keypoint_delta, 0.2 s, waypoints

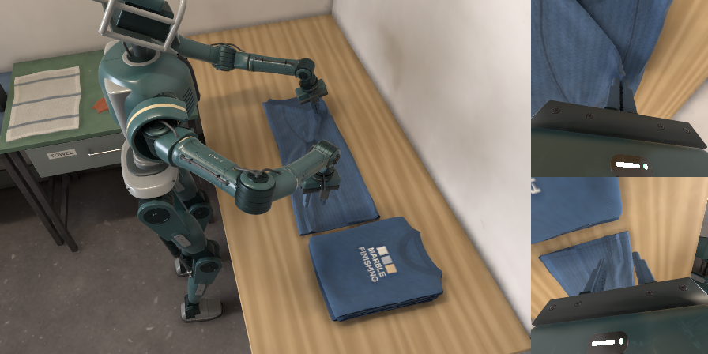R 118 1161 884, -10 99 -3, -97 -11 -22, 44. L 163 1248 1403, 24 97 6, 94 -24 25, 2. Base. Camera 2114, -2 76 65, 100 3 0

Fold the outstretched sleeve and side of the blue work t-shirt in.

R500500500500501500500501500 L491487497490503498498500501 B500500500
